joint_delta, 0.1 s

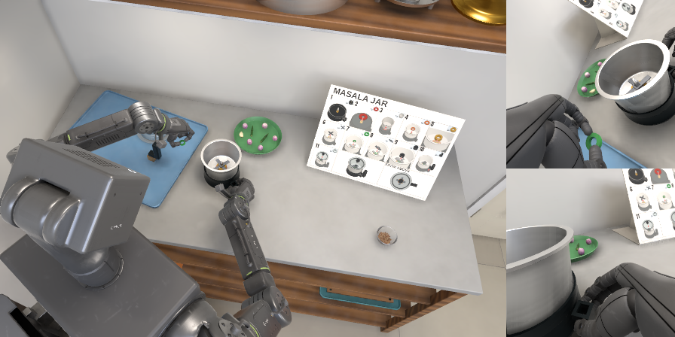R joints 29 5 -64 75 -11 -40 109, 524 131 24, 18 68 -71, 97 -25 0, 16, tips 12 24 104, 20 52 106, 5 52 106, -8 36 47, -18 35 43. L joints 9 58 -17 110 49 -60 14, 489 327 126, 0 1 -100, -97 24 0, 7, tips 15 -25 91, 15 -53 92, 6 -37 54, -9 -35 48, -18 -34 44. Torso joints 796. Base. Camera 43 -269 1082, 45 31 -83, 62 -78 5

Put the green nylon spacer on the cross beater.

R500501500500502500499485t501518494i498490497m500492496r500500500l500500500 L609427421465518463416493t501496499i500503498m500500500r500500500l500500500 B500500500
